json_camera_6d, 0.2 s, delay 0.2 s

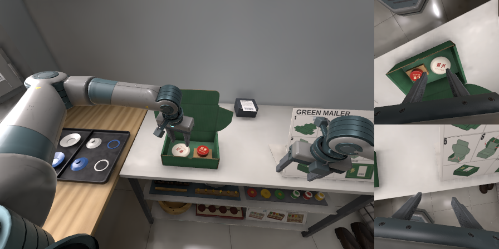R 380 171 557, 9 57 82, 93 23 -27, 88. L -29 72 681, 9 56 82, -94 -23 27, 55. Base. Head 20 41. Camera 629, 0 -75 -66
{"right": {"position": [0.380, 0.171, 0.557], "rotation": [0.343, -0.789, 0.509, 0.935, 0.234, -0.267], "gripper": 0.088}, "left": {"position": [-0.029, 0.072, 0.681], "rotation": [-0.339, 0.793, -0.507, -0.936, -0.231, 0.266], "gripper": 0.055}, "base": [0.000, 0.000, 0.000], "head": [0.356, 0.717]}

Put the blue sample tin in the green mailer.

{"right": {"position": [0.336, 0.103, 0.598], "rotation": [0.708, -0.458, 0.538, 0.698, 0.569, -0.435], "gripper": 0.069}, "left": {"position": [-0.086, 0.045, 0.688], "rotation": [-0.309, 0.816, -0.488, -0.947, -0.215, 0.240], "gripper": 0.089}, "base": [0.000, 0.000, 0.000], "head": [0.355, 0.717]}
